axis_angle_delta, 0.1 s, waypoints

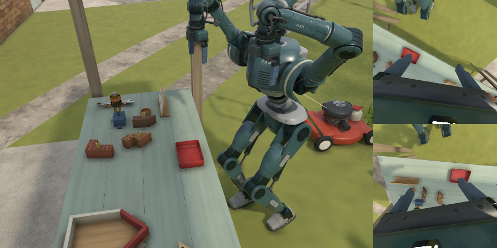R 414 -52 389, 0 0 -100, 0 100 0, 110. L 356 311 434, 0 0 -100, 0 100 0, 110. Base. Camera 1000 1077 919, -34 -74 -57, -90 44 -4

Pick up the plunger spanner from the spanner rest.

right position: 0.0 0.0 0.1; rotation: 0.44 -0.89 -0.06 0.1
left position: 0.0 0.0 0.0
base: 9.4 -1.5 7.5
